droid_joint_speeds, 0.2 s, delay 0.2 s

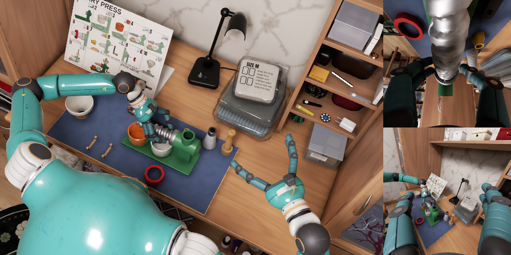R joints 12 65 72 136 122 -65 80, 312 -286 515, 66 75 -7, 74 -64 20, 126, tips 0 -75 146, 12 74 147, -12 74 147. L joints 69 59 -51 108 -81 59 53, 460 50 137, -1 -67 -74, 100 -2 0, 49, tips 0 33 145, 12 -32 146, -12 -33 147. Torso joints 437. Base. Camera -273 -296 1442, 51 18 -84, 44 -89 8

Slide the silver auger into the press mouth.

[0.00, 0.00, 0.00, 0.00, 0.00, 0.00, 0.00, 0.00, 0.000, 0.000, 0.000, 0.000, 0.000, 0.000, 0.000, 0.000, 0.000, -0.31, 0.25, 0.22, -0.06, 0.35, -0.03, -0.52, 0.58, 0.000, 0.000, 0.005, 0.000, 0.000, 0.000, 0.000, 0.000, 0.000, 0.000, 0.000, 0.000, 0.00]
